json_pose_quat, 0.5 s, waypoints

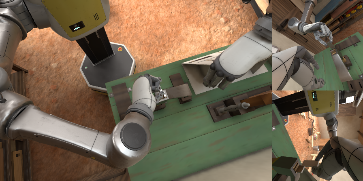R 625 88 263, 11 70 -70, -98 20 5, 6, tips 16 35 134, 17 67 135, 7 48 68, -11 46 60. L 693 231 313, 17 2 -98, -11 99 0, 17, tips 15 -28 134, 17 -75 136, 7 -47 80, -11 -43 71. Base. Camera 702 -28 692, -25 11 -96, 52 85 -4
{"right": {"position": [0.625, 0.088, 0.263], "rotation": [0.284, -0.578, 0.720, 0.260], "gripper": 0.006, "thumb": [0.016, 0.035, 0.134], "index": [0.017, 0.067, 0.135], "middle": [0.007, 0.048, 0.068], "ring": [-0.011, 0.046, 0.060]}, "left": {"position": [0.693, 0.231, 0.313], "rotation": [0.087, -0.057, 0.995, 0.005], "gripper": 0.017, "thumb": [0.015, -0.028, 0.134], "index": [0.017, -0.075, 0.136], "middle": [0.007, -0.047, 0.080], "ring": [-0.011, -0.043, 0.071]}, "base": [0.000, 0.000, 0.000]}

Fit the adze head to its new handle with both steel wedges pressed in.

{"right": {"position": [0.638, 0.087, 0.258], "rotation": [0.282, -0.583, 0.718, 0.255], "gripper": 0.000, "thumb": [0.019, 0.065, 0.121], "index": [0.022, 0.038, 0.122], "ring": [-0.011, 0.046, 0.061]}, "left": {"position": [0.691, 0.231, 0.314], "rotation": [0.087, -0.056, 0.995, 0.004], "thumb": [0.015, -0.027, 0.134], "index": [0.016, -0.075, 0.136], "ring": [-0.011, -0.043, 0.072]}}
